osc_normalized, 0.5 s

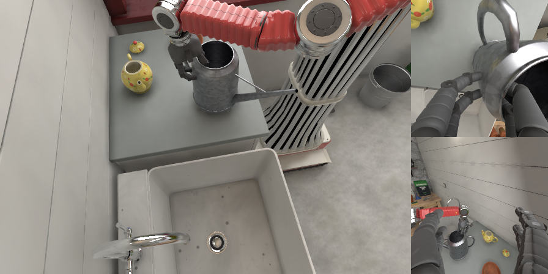R 446 -173 1562, 73 64 -24, 67 -74 7, 126, tips 18 -74 147, 18 74 147, -18 74 147, -18 -74 147. L 599 135 1101, -13 -3 -99, -97 -21 14, 0, tips 18 13 143, 18 -2 144, -18 0 144, -18 13 143. Camera 626 667 1713, -4 -44 -90, -98 17 -4

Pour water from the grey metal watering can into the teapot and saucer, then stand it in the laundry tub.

[0.000, 0.000, 0.000, 0.000, 0.000, 0.000, -1.00, 0.000, 0.000, 0.000, 0.000, 0.000, 0.000, 0.000, 0.000, 0.000, 0.000, 0.000, 0.000, -0.006, 0.141, 0.051, 0.015, 0.009, 0.313, 1.00, 0.000, 0.000, 0.000, 0.000, 0.000, 0.000, 0.000, 0.000, 0.000, 0.000, 0.000, 0.000]
